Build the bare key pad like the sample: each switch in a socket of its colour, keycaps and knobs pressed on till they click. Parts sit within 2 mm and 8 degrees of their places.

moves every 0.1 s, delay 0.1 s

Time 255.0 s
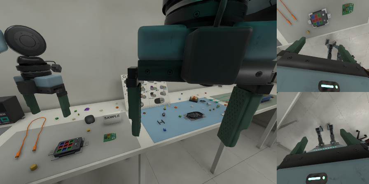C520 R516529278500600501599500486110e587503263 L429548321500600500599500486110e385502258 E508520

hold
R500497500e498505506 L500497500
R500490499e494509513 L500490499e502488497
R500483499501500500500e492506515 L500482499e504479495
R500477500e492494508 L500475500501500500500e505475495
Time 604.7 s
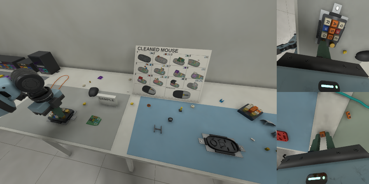C543 R696616267500600500595500532020e649542209 L407606318500600501517499599000e367556253 E500543

R499500502500500500497
hold
hold
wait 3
R499500504
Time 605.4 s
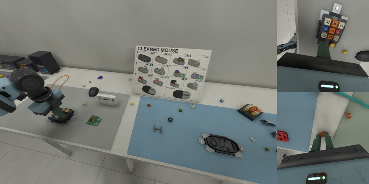C543 R696616267500600501595500532016e649542208 L407606318500600501517499599000e367556253 E500543

R498500505
hold
hold
R499498501e501504499
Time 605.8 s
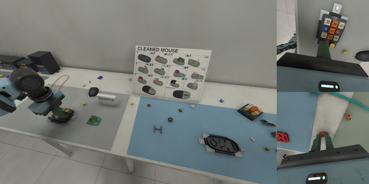C543 R696616268500600501595500532016e649542209 L407606318500600501517499599000e367556253 E500543

R497486502 L503512499
R493473505 L504507498
R483464508499499500500 L508499496
R473463511500498500500 L511491494499504500530
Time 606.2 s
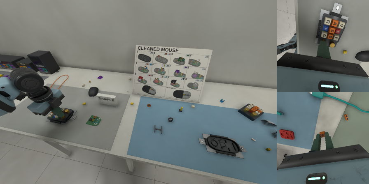C543 R694607268500600501595500532016e649541206 L408606317500600500517500599000e367556252 E500543

R461472516500497500500 L513484492500517500500
R449484521500497501500 L515483491500532499500
R443492523499497501500 L517487489500538499500e502494504
R442495524499497501500 L520492488500540499500e502495504
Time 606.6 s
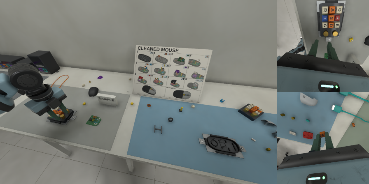C543 R678597275500600501594500535016e648539203 L413600314500600500541500591030e367555253 E500543

R442497524500496501500 L521496487500540500500e502498504
R442496524500496501500 L521499487500539500500e503500505
R442496524500497501500 L519500488500539500500
R443496524500497501500 L516500490499538499500
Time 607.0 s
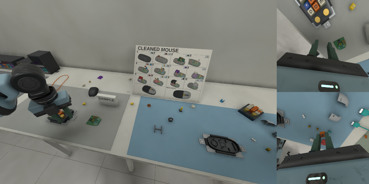C543 R650594286500600500591500541016e649540207 L423598308500600500589500545030e368554255 E500543

R442496523500497501500 L512500492499533499500
R443496523500497500500 L508501494500525500500
R443496523500497500500 L505501497500514500500
R443496524499497501500e495509545
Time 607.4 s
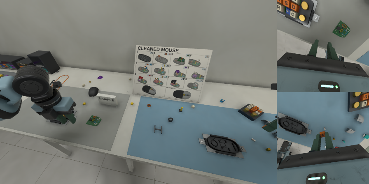C543 R628592295500600501590500544016e649544221 L427598305500600499600500505030e369555256 E500543

R443495524499497501500
R443494524500497500500
R443496523500497500500
R443496524500497501500
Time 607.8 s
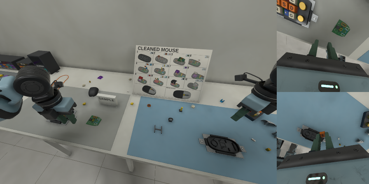C543 R602590306500600500588500548016e645548242 L428598305500600499600500501030e369555257 E500543

R443496524500497501500e473503550
R443495524500496501500e468501549
R443494524500496500500e463500548
R444496523500497500500e462499543
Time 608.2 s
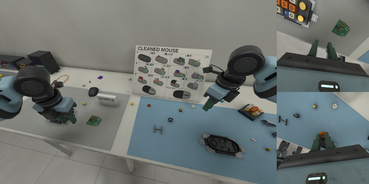C543 R574588317500600500585500553016e632550264 L428598305500600499600500501030e369555257 E500543

R449496521500497500500
R458496517500497501500
R468497513501498501500
R477498510501498500500
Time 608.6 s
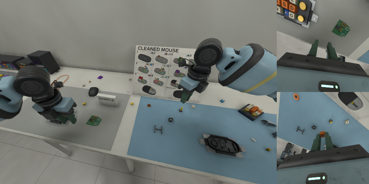C543 R555586325500600499583500556016e616549281 L428598305500600499600500501030e369555257 E500543

R487499505
hold
hold
hold
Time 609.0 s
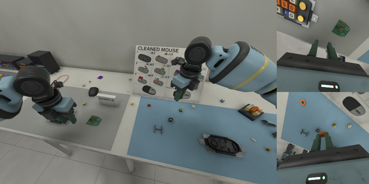C543 R548585328500600500582500558016e610549285 L428598305500600499600500501030e369555257 E500543

hold
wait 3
R501500499
R501500498
hold
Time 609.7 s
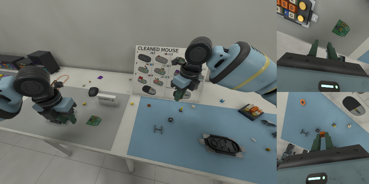C543 R549585327500600500582500558016e611549285 L428598305500600499600500501030e369555257 E500543

hold
hold
B501502503
B503505512
B506509524
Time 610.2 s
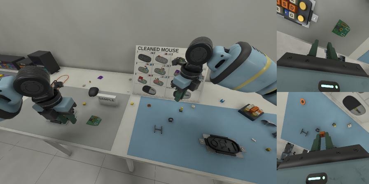C543 R549585327500600500582500558016e611549285 L428598305500600499600500501030e369555257 E500543

B508514535
B510518545
R499500500 B512522554
B514525562
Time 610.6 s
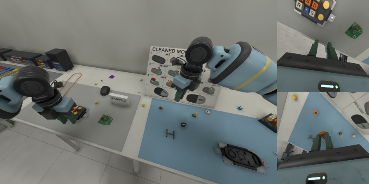C543 R549585327500600500581500558016e608549287 L428598305500600499600500501030e366555254 E500543

B516528569
B516530573
B517531576
B517531577
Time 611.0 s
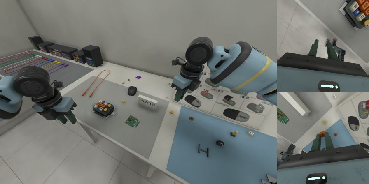C543 R549585327500600500582500558016e606549288 L428598305500600499600500501030e365555253 E500543

B516531577
B516530574
B515528569
B514525562
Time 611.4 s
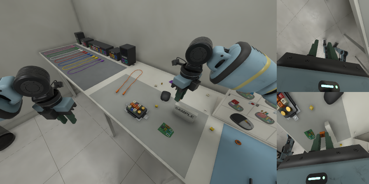C543 R549585327500600500582500558016e611549284 L428598305500600499600500501030e369555256 E500543

B512522556
B510519547
B509515537
B506510525
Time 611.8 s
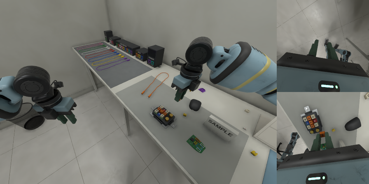C543 R549585327500600500582500558016e611549284 L428598305500600499600500501030e369555256 E500543

B503505514
L501499499
hold
hold
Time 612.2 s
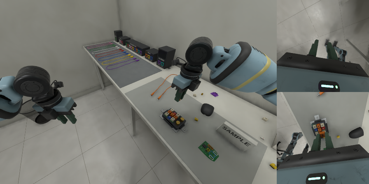C543 R549585327500600500582500558016e611549284 L428598305500600499600500501030e369555257 E500543

hold
hold
hold
hold
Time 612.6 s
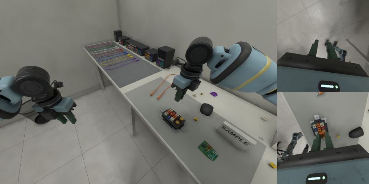C543 R549585327500600500582500558016e611549284 L428598305500600499600500501030e369555256 E500543

R500514499
R500528499
R500531499
R501524499
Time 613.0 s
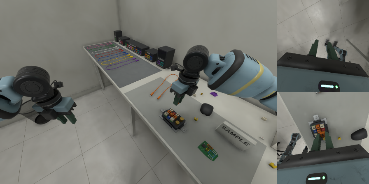C543 R549593327500600500582500558016e611552284 L428598305500600499600500501030e369555256 E500543

R500514500
R500505500
hold
hold
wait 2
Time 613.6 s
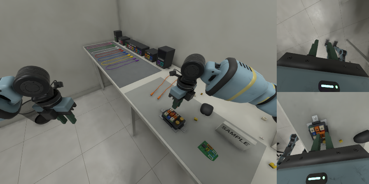C543 R549598327500600500581500558016e612556283 L428598305500600499600500501030e369555257 E500543

R502506497498500504500
R504512495495499507500
R504515495494499508500
R502514496495499508500
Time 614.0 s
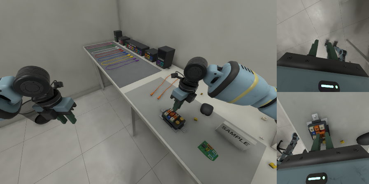C543 R550601325495600497581506558016e614558281 L428598305500600499600500501030e369555257 E500543

R501511498497499505500
R500507499
R500504500
R500502500
